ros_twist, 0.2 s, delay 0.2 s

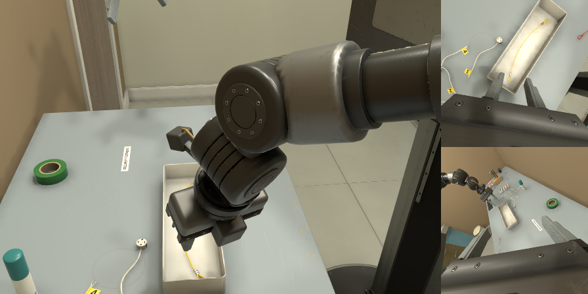R 500 -392 272, 37 81 -45, 76 -55 -36, 110. L 562 94 95, 2 -43 -90, -100 -4 0, 43. Camera 726 502 532, -35 -76 -55, -91 42 0

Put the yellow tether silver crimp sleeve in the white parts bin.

right_twist: {linear: {x: 0.000, y: 0.000, z: 0.000}, angular: {x: 0.00, y: 0.00, z: 0.00}}
right_gripper: {position: 0.110}
left_twist: {linear: {x: -0.062, y: 0.061, z: 0.148}, angular: {x: 0.01, y: 0.00, z: -0.01}}
left_gripper: {position: 0.073}
